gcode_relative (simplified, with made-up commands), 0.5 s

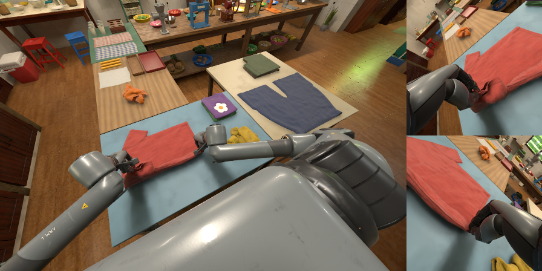R 402 -176 73, -16 -2 -99, 98 8 -16, 0, tips 16 49 120, 24 56 125, 6 53 124, -13 50 121. L 416 142 150, -16 -1 -99, -99 0 16, 0, tips 17 -45 120, 25 -58 124, 6 -58 124, -13 -53 121. Base. Camera 111 -32 688, 49 -25 -83, -46 -89 0

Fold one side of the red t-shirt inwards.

T1 G91 G1 X23.8 Y-1.3 Z-3.7 A-1.1 B10.8 C-1.1 S0.4
T2 G91 G1 X40.9 Y-0.8 Z-14.7 A0.3 B8.6 C0.1 S0.0
